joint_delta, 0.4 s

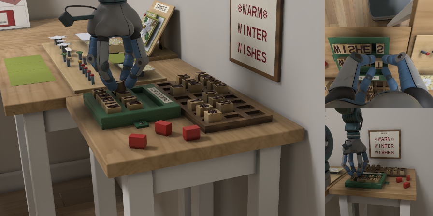R joints 33 -23 5 129 0 47 -51, 483 -143 53, 0 0 -100, 76 65 0, 30, tips 0 -24 158, 24 0 157, 0 24 158, -25 0 158. Torso joints 515. Base. Camera 155 -1108 337, 38 86 -33, 91 -41 -4

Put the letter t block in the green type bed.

R500501513506500481500498t500501499i499500500m500499499r502500500 B500500500
